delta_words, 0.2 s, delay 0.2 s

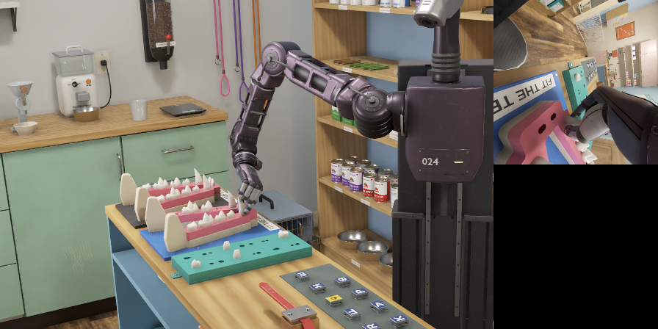R -42 643 1848, -42 85 -31, 60 0 -80, 6, tips 13 25 104, 13 49 106, 6 37 58, -8 35 51, -18 33 47. Base. Camera 712, -1 27 96, 100 5 0

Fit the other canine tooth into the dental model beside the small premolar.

R left 1 down 2 open 5t500495500i500505500m500500500r500500500l500500500 B500500500
